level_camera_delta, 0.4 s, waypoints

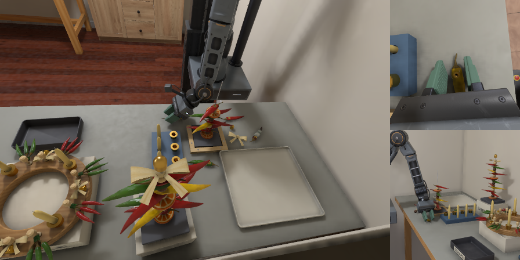R -38 568 507, -69 71 -17, -23 1 97, 32. Base. Camera 1392, 10 78 61, 99 -13 0

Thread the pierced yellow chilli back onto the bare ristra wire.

R500500500500500500483 B500500500
